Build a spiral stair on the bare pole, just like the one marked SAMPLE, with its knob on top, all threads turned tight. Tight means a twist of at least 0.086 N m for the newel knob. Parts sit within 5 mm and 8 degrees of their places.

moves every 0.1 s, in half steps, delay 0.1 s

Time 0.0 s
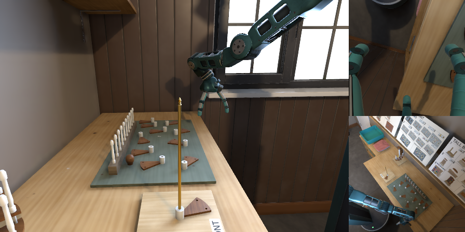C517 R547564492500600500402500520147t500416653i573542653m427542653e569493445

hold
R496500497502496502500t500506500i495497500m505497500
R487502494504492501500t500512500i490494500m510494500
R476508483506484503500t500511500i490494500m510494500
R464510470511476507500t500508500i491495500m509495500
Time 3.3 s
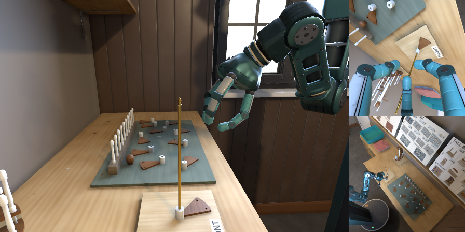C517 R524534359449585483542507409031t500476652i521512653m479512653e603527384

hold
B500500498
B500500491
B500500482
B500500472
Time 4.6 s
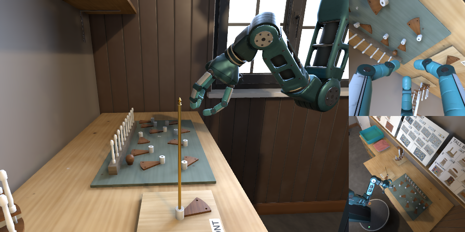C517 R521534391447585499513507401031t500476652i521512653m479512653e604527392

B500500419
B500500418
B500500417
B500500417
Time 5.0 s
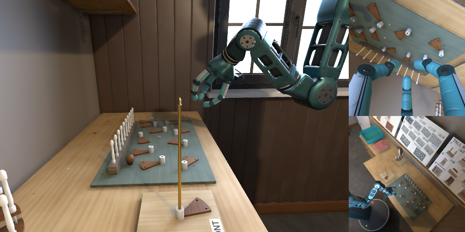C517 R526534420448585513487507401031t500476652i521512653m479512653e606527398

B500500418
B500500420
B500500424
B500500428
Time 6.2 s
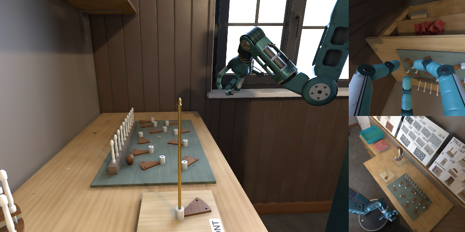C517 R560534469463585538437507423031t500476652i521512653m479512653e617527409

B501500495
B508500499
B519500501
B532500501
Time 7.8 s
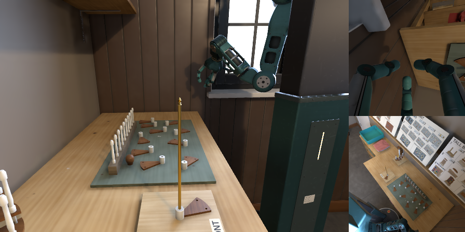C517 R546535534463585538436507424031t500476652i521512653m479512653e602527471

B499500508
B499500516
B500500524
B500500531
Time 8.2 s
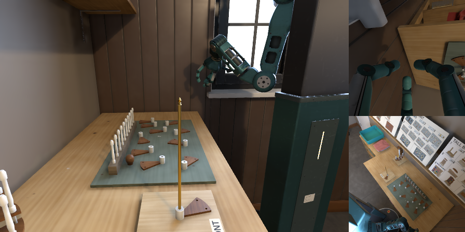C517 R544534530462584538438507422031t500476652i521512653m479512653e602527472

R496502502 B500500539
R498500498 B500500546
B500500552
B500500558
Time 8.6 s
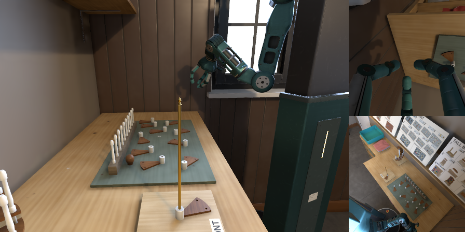C517 R534535521458585533448507415031t500476652i521512653m479512653e599527470

B500500563
B500500568
B500500572
R500500498500498500500 B500500577
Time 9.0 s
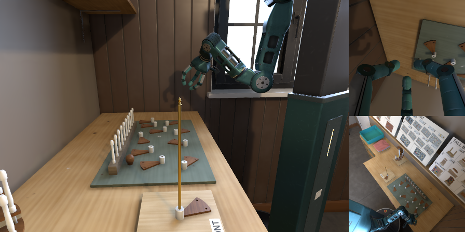C517 R521534504452585524465507406031t500476652i521512653m479512653e595527467

B500500580
B500500582
B500500583
B500500585
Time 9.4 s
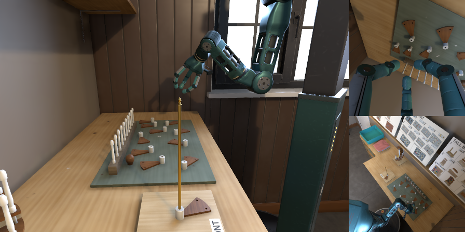C517 R510534480448585512489507401031t500476652i521512653m479512653e591527462

B500500585
B500500584
B500500583
B500500581
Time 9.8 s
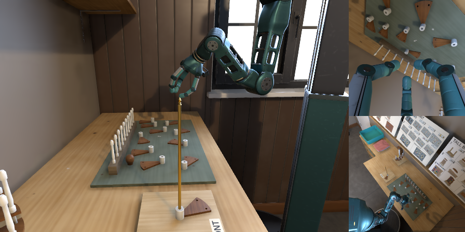C517 R506535456447585500512507401031t500476652i521512653m479512653e589527455

B500500578
B500500575
B500500571
B500500566
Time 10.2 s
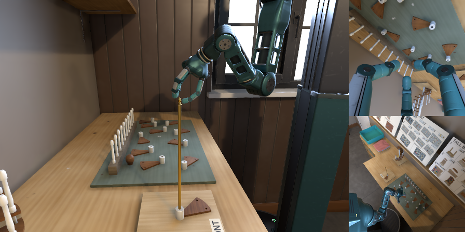C517 R508535427449585486537507407031t500476652i521512653m479512653e588527449

B500500560
B500500554
B500500548
R498498502 B500500541
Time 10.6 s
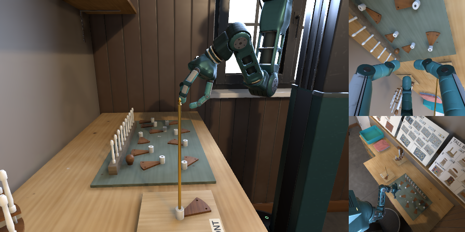C517 R513534409452585477553507415031t500476652i521512653m479512653e588527444

B500500534
B500500527
B500500519
B500500511
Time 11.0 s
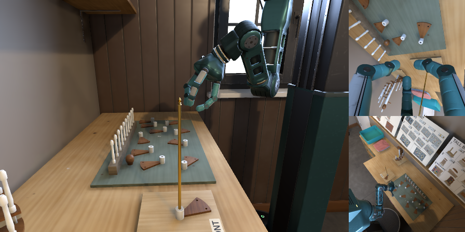C517 R517534399454585473560507421031t500476652i521512653m479512653e589527441

R500500502500502500500
hold
hold
B500500500
R500506500e500506500
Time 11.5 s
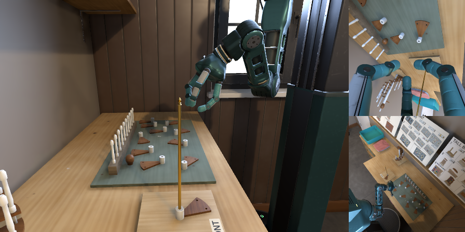C517 R518534398454585473561507421031t500476652i521512653m479512653e589527440

R500520500e500522500
R500538500e500536500
R500548500e502544502
R500550500e502544504
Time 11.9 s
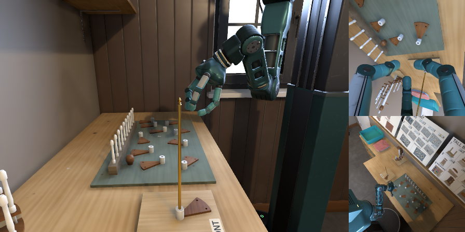C517 R518539398454585473561507421031t500476652i521512653m479512653e589531441

R500544500e500542502
R500530500e496540497
R500512500e495522495
hold
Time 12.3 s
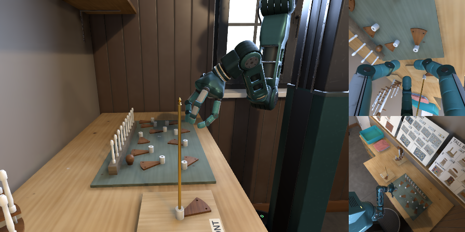C517 R518548398454585472561507421031t500476652i521512653m479512653e589540441

R500500500
hold
hold
R500512498
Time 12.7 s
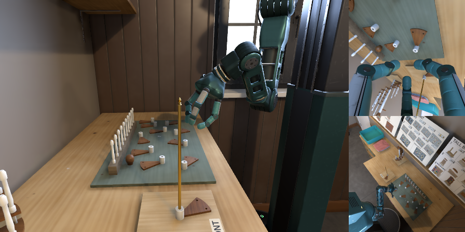C517 R518548398454585472561507421031t500476652i521512653m479512653e589541440

R495524495502500500500
R488534483507498495500
R478542471513498490500
R473544459520498483500
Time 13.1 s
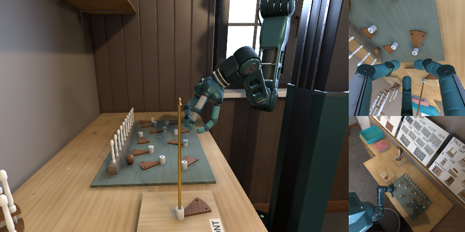C517 R517553397456586474561508421031t500476652i521512653m479512653e589541440

R472544455527500476500
R475540461527500476500
R480536472520498481500
R490530485511498489500
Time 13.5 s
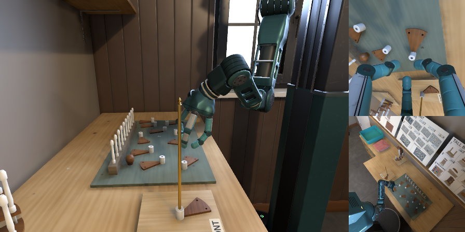C517 R511562389469595490563512424031t500476652i521512653m479512653e578537428

R497524494
R500514500
R500504500500500500500
hold
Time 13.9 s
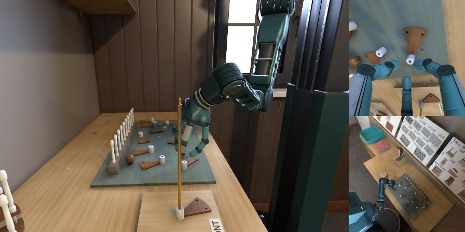C517 R510568387474597494565513425031t500476652i521512653m479512653e576536425

hold
R500508500
R500518500
R500530500500502500500
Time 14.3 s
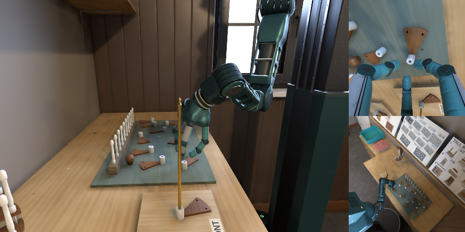C517 R510568387475597495565513425031t500476652i521512653m479512653e576536425

R500536500
R500532500
R500522500
R500510500
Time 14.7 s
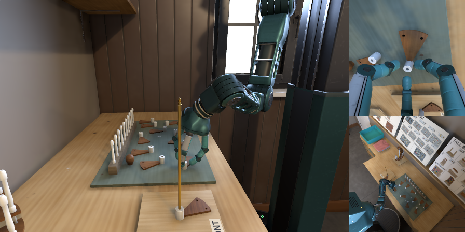C517 R510575387475597495564513424031t500476652i521512653m479512653e577536426

hold
hold
R500500500t500505500i495497500m505497500
hold
Rt500505500i495497500m505497500
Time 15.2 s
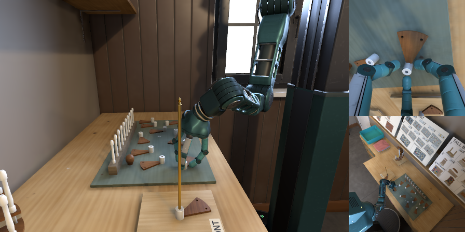C517 R510576387475597495564513424029t500478652i520511653m480511653e577536426

Rt500505500i495497500m505497500
Rt500505500i495497500m505497500
Rt500505500i495497500m505497500
Rt500502499i497498498m503498498
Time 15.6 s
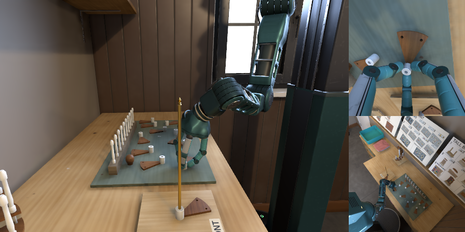C517 R510576387475597495564513424015t500484653i514508653m486508653e577536426

Rt500505497i492495495m508495495
Rt500510495i487492492m513492492
Rt500511495i486492492m514492492
hold
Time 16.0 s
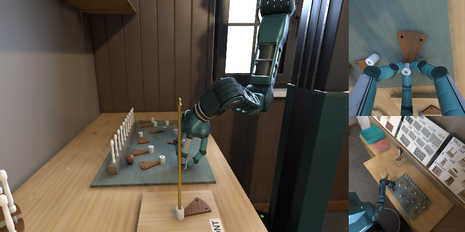C517 R510576387475597495564513424013t500485652i513507652m488507652e577536426

Rt500510495
hold
hold
R500486500
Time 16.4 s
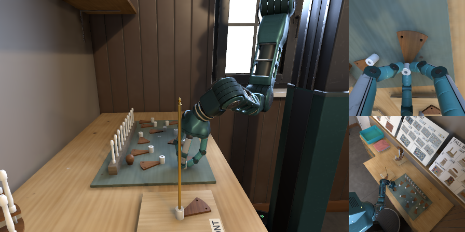C517 R510576387475597495564513424012t500485652i512507652m488507652e577536426

R500472500
R500464498498498500500
R499458494496498502500
R496444484491494505500
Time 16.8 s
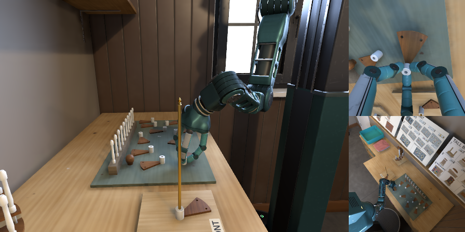C517 R510572386474597494564513424012t500485652i512507652m488507652e577536425

R495428474485490508500
R493408463481484511500
R494392450481478512500
R492386439485474512500
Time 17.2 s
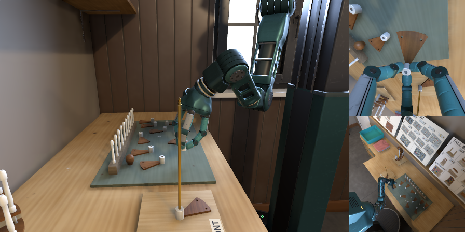C517 R509556381470594483569509428012t500485652i512507652m488507652e575535423

R489390433489470509500
R486394425495468507500
R485398417501466504500i488492493m512492493
R487404413508462501500
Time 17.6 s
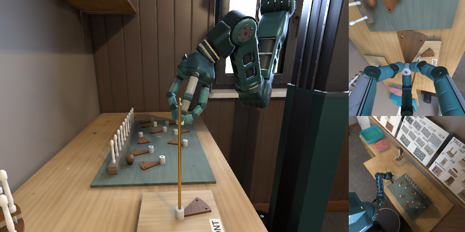C517 R506532366468590469582509444012t500485652i512507652m488507652e568528412

R488408411514460498500
R491418412522462495500i488492493m512492493
R494432420525464493500t500511495i488492493m512492493
R498452436525468491500i488492493m512492493
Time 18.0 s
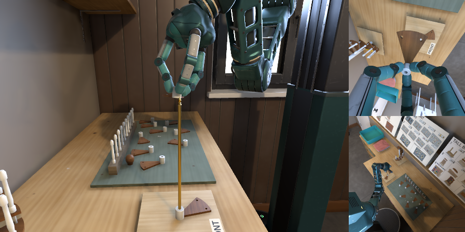C517 R504513347479593471595512470012t500485652i512507652m488507652e558511394

R500476454523474491500i488492493m512492493
R503500473515482494500i488492493m512491493
R502512488508490497500i488492493m512491493
R501512496i488491493m512491493
